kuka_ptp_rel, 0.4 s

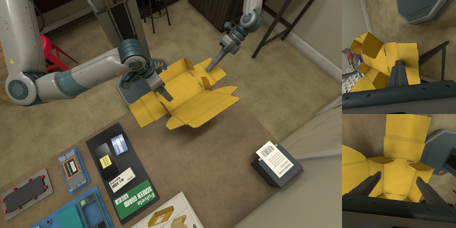R joints 50 32 -69 115 61 -86 -16, 496 -58 102, 3 26 -97, -100 0 -3, 114. L joints 39 58 -73 96 109 -46 11, 489 226 18, 0 -71 -70, 0 70 -71, 0. Torso joints 805. Base. Camera 834 -190 718, -33 15 -93, 54 84 -6

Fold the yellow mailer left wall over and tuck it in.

R: PTP_REL {A1 0.84, A2 0.69, A3 -0.30, A4 0.70, A5 0.23, A6 -1.87, A7 0.28}
L: PTP_REL {A1 0.01, A2 -0.02, A3 0.01, A4 -0.06, A5 0.05, A6 -0.04, A7 -0.05}
L: GRIP(0.1)
